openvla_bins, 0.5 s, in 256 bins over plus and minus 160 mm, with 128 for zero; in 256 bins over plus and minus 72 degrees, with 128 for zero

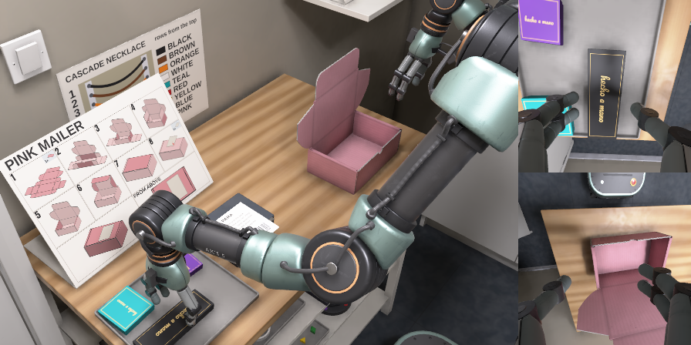R 358 -210 1334, -22 74 64, -64 38 -66, 86, tips 0 -52 146, 12 51 147, -12 51 147. L -158 251 1034, 1 76 65, 75 42 -51, 66, tips 0 42 146, 12 -41 147, -12 -41 147. Base. Camera 927, -1 -76 -65

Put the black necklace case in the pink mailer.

128 128 128 128 128 128 175 128 128 128 128 128 128 128 128 128 125 142 135 128 128 128 134 128 128 128 128 128 128 128 128 128 128 128 128
